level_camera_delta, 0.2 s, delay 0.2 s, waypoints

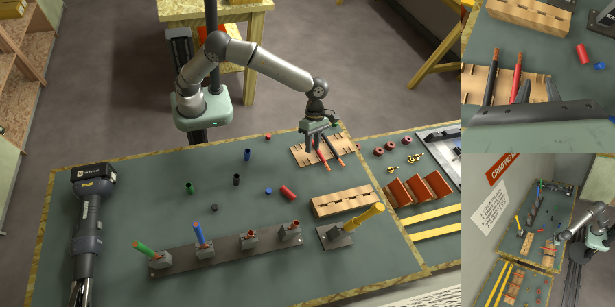R 318 764 499, 10 86 -51, -85 -19 -49, 31. Base. Camera 1938, 1 85 53, 100 -1 0

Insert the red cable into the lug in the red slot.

R538518528502519480500 B500501500
